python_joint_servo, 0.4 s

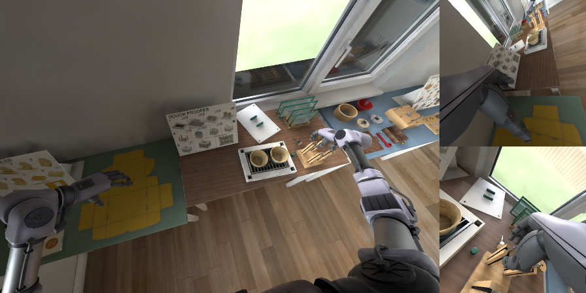R joints 8 53 62 69 -46 -28, 448 -678 1047, 0 0 -100, 100 -5 0, 37, tips 15 21 125, 23 73 125, 5 73 125, -11 40 66, -27 38 59. L joints 6 51 121 78 -82 -31, 435 339 1214, 0 0 -100, -50 87 0, 96, tips 15 12 123, 26 -105 124, 5 -106 125, -16 -106 122, -40 -102 103. Torso joints 709. Base. Head -17 63. Camera 220 -19 1802, 43 -13 -89, -30 -95 0
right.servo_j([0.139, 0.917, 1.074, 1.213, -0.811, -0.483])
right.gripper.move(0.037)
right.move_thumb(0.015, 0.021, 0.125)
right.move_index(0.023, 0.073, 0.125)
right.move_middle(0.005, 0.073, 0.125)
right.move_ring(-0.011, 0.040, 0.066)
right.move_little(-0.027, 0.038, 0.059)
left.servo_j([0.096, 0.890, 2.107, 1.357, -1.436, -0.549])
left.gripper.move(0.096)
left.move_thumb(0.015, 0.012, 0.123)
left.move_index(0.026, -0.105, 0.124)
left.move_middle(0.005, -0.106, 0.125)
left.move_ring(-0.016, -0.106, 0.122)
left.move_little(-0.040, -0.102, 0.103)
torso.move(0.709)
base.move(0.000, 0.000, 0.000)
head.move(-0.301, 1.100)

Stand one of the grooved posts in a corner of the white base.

right.servo_j([0.184, 0.874, 0.991, 1.208, -0.798, -0.558])
right.gripper.move(0.022)
right.move_thumb(0.015, 0.028, 0.125)
right.move_index(0.023, 0.065, 0.125)
right.move_middle(0.005, 0.065, 0.125)
head.move(-0.298, 1.100)
